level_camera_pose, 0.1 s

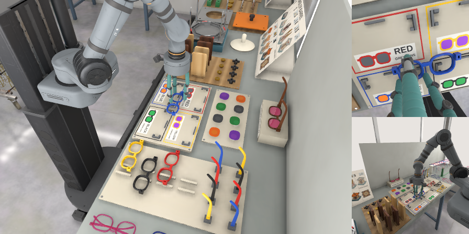R 5 724 836, 1 100 0, 25 0 -97, 55. Camera 768, 0 72 70, 100 0 0
R501681459501600500525500403055

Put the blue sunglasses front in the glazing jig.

R500682471501600501524500403051
